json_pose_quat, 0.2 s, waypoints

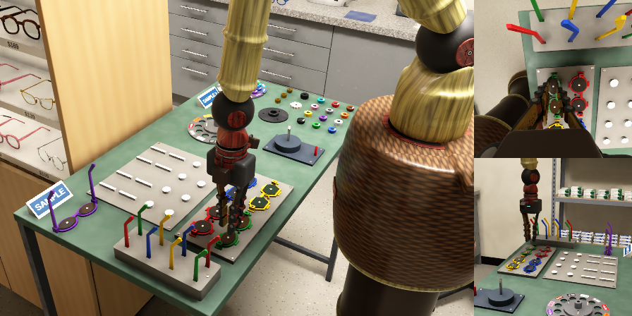R 445 134 60, 0 0 -100, 90 -44 0, 17. Base. Camera 378 920 754, 6 -83 -55, -100 -9 3
{"arm": {"position": [0.445, 0.134, 0.060], "rotation": [0.000, -0.849, -0.528, -0.002], "gripper": 0.017}, "base": [0.000, 0.000, 0.000]}

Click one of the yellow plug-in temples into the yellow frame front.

{"arm": {"position": [0.445, 0.134, 0.087], "rotation": [0.000, -0.882, -0.472, -0.001]}}
